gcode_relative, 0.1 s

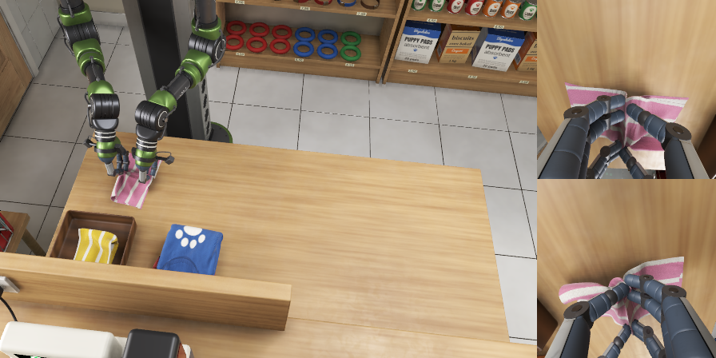R 481 14 42, -1 13 -99, -100 6 2, 0, tips 0 -5 141, 12 6 144, -12 7 144. L 487 106 43, -3 -12 -99, 100 -4 -2, 1, tips 0 8 143, 12 -10 145, -12 -9 144. Base. Camera 1303 588 1356, -55 -6 -83, -17 99 4

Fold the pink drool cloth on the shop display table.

T1 G91 G1 X0.0 Y0.1 Z4.3 A0.0 B-0.3 C0.2 S0.0
T2 G91 G1 X0.1 Y-0.2 Z3.8 A-0.1 B-0.3 C0.1 S0.4
